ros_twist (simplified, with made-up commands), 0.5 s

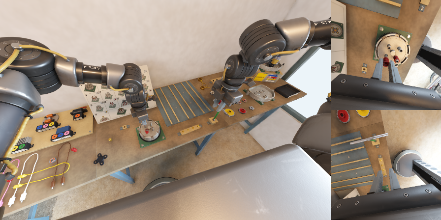R 382 -347 242, 0 0 -100, -99 -11 0, 18. L 474 7 127, 0 0 -100, -99 -12 0, 17. Base. Head -15 51. Camera 123 -21 642, 60 -16 -78, -26 -96 0

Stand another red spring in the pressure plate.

right_twist: {linear: {x: 0.000, y: 0.000, z: 0.000}, angular: {x: 0.00, y: 0.00, z: 0.00}}
right_gripper: {position: 0.018}
left_twist: {linear: {x: 0.000, y: 0.000, z: -0.020}, angular: {x: 0.00, y: 0.00, z: 0.00}}
left_gripper: {position: 0.010}
cmd_vel: {linear: {x: 0.000, y: 0.000}, angular: {z: 0.000}}
head: {pan: 0.00, tilt: 0.00}
